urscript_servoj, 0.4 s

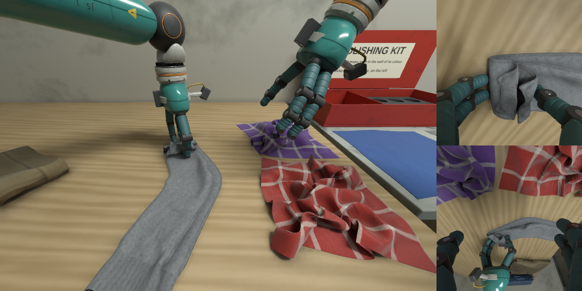R joints 62 49 -39 96 90 -84 -129, 484 -110 948, -1 48 -88, -100 0 1, 125, tips 0 -72 146, 12 71 146, -12 71 147. L joints 85 34 -79 70 -91 79 -101, 527 90 844, -6 -2 -100, -89 -45 6, 56, tips 0 37 146, 12 -36 147, -12 -35 147. Torso joints 480. Base. Head 0 33. Camera 197 0 1055, 84 0 -54, 0 -100 0
servoj([1.0807, 0.8588, -0.6832, 1.6744, 1.5666, -1.4704, -2.2524]) # right
rq_move(2) # right
set_thumb([0.000, -0.072, 0.146]) # right
set_index([0.012, 0.071, 0.146]) # right
set_middle([-0.012, 0.071, 0.147]) # right
servoj([1.4822, 0.6014, -1.3804, 1.2193, -1.5821, 1.3862, -1.7611]) # left
rq_move(142) # left
set_thumb([0.000, 0.037, 0.146]) # left
set_index([0.012, -0.036, 0.147]) # left
set_middle([-0.012, -0.035, 0.147]) # left
set_torso([0.480])
set_base([0.000, 0.000, 0.0000])
set_head([-0.0005, 0.5757])

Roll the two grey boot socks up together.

set_thumb([0.000, -0.072, 0.145]) # right
set_index([0.012, 0.071, 0.147]) # right
set_middle([-0.012, 0.070, 0.147]) # right
servoj([1.4752, 0.5985, -1.3838, 1.2186, -1.5871, 1.3792, -1.7601]) # left
set_thumb([0.000, 0.038, 0.146]) # left
set_middle([-0.012, -0.036, 0.146]) # left
